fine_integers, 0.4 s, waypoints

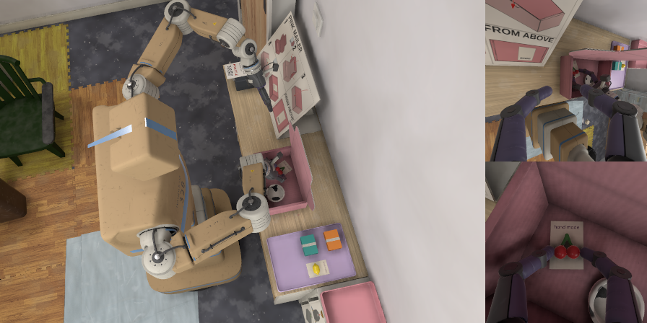R 482 48 20, 46 20 -87, 39 -92 0, 36, tips 0 -25 146, 0 28 147. L 479 233 229, 23 -51 -83, 8 -84 54, 39, tips 0 28 146, 0 -28 147. Base. Camera 298 -492 1506, 3 38 -92, 98 -20 -5
48174,4767,1954,-28790,-5876,-7727,3554,0,-2461,14626,0,2753,14666,47895,23294,22858,25596,1869,2763,3935,0,2810,14578,0,-2784,14675,0,0,0

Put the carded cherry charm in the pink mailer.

48158,4793,1836,-28808,-5867,-7730,4829,0,-3291,14635,0,3468,14676,47822,23302,22802,25605,1844,2739,3890,0,2811,14575,0,-2798,14594,3,1,1
